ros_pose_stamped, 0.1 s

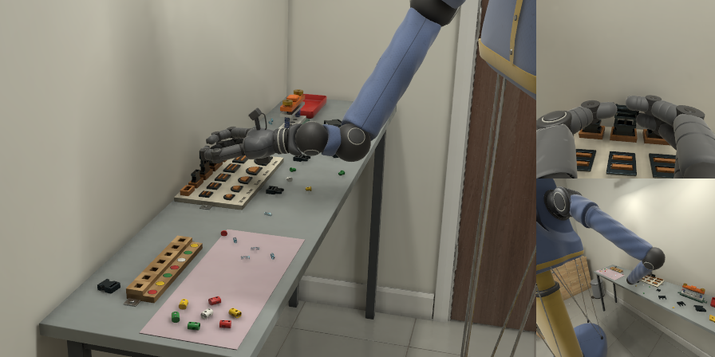R 669 -579 85, 92 -34 -19, -34 -94 3, 21, tips 0 -25 161, 15 9 156, -15 28 163. Base. Camera 648 1337 722, -6 -93 -35, -100 6 1
pose: {position: {x: 0.6690, y: -0.5791, z: 0.0846}, orientation: {x: 0.762, y: -0.121, z: 0.625, w: 0.121}}
gripper: {position: 0.0208}
thumb: {thumb_x: 0.0000, thumb_y: -0.0247, thumb_z: 0.1608}
index: {index_x: 0.0152, index_y: 0.0093, index_z: 0.1563}
middle: {middle_x: -0.0152, middle_y: 0.0278, middle_z: 0.1625}
base: {forward: 0.0000, left: 0.0000, turn_left: 0.000}

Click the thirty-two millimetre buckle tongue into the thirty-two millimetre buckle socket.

pose: {position: {x: 0.6680, y: -0.5789, z: 0.0828}, orientation: {x: 0.762, y: -0.121, z: 0.625, w: 0.121}}
gripper: {position: 0.0053}
thumb: {thumb_x: 0.0000, thumb_y: -0.0131, thumb_z: 0.1548}
index: {index_x: 0.0152, index_y: 0.0091, index_z: 0.1566}
middle: {middle_x: -0.0152, middle_y: 0.0089, middle_z: 0.1526}
